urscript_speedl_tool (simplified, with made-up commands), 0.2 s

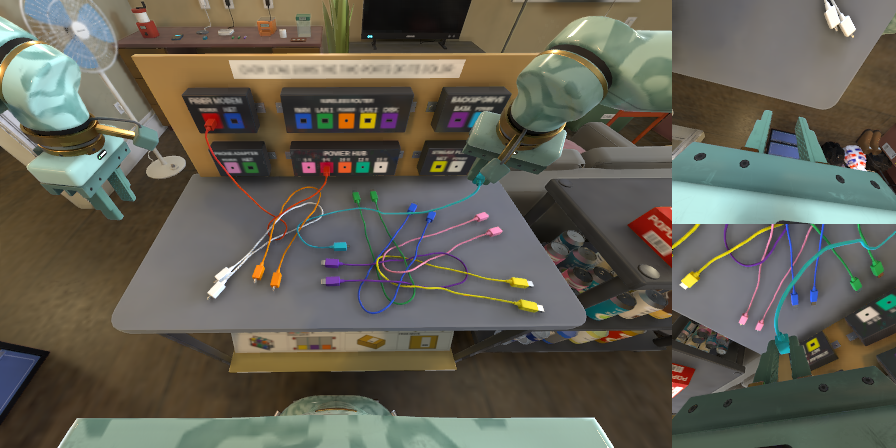R 272 284 345, 13 93 35, -89 -4 45, 16. L -379 296 283, -21 98 0, 4 0 -100, 34. Base. Head 0 51. Camera 479, 0 78 63, 100 0 0

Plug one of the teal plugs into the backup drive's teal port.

right: speedl(in_tool([-0.195, -0.091, 0.006, -0.41, -0.22, -0.97]), a=5)
right: rq_move(254)
left: speedl(in_tool([0.000, 0.000, 0.000, 0.00, 0.00, 0.00]), a=5)
left: rq_move(176)
set_base([0.000, 0.000, 0.00])
set_head([0.00, 0.00])
